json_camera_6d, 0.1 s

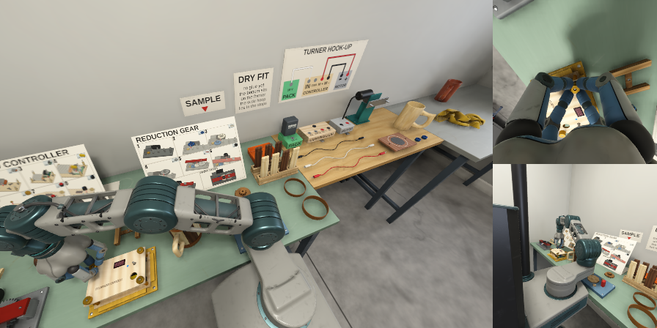R -474 312 557, 1 70 72, 70 -52 50, 15, tips 0 -17 157, 17 0 157, 0 17 157, -17 0 157. Base. Camera 696, 0 -70 -71
{"arm": {"position": [-0.474, 0.312, 0.557], "rotation": [-0.716, -0.495, 0.493, 0.698, -0.517, 0.495], "gripper": 0.015, "thumb": [0.000, -0.017, 0.157], "index": [0.017, 0.000, 0.157], "middle": [0.000, 0.017, 0.157], "ring": [-0.017, 0.000, 0.157]}, "base": [0.000, 0.000, 0.000]}

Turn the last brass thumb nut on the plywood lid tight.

{"arm": {"position": [-0.474, 0.312, 0.557], "rotation": [-0.415, -0.647, 0.640, 0.910, -0.299, 0.288], "gripper": 0.000, "thumb": [0.000, -0.010, 0.154], "index": [0.006, 0.000, 0.151], "middle": [0.000, 0.005, 0.151], "ring": [-0.005, 0.000, 0.152]}, "base": [0.000, 0.000, 0.000]}
